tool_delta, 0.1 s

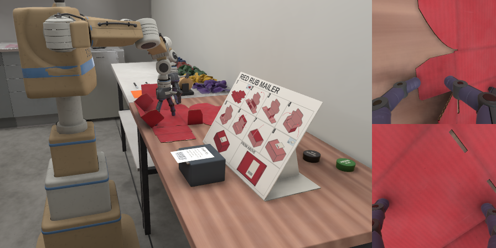R -95 487 1382, 1 100 1, -49 1 -87, 126, tips 0 -73 147, 0 76 145. L -39 476 1612, 21 90 -39, 20 -43 -88, 33, tips 0 23 146, 0 -27 146. Base. Camera 502, 0 35 94, 100 0 0

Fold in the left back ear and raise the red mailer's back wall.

R500502511499500500492t500508503i500486505 L501507500501501501487t500500500i500507500
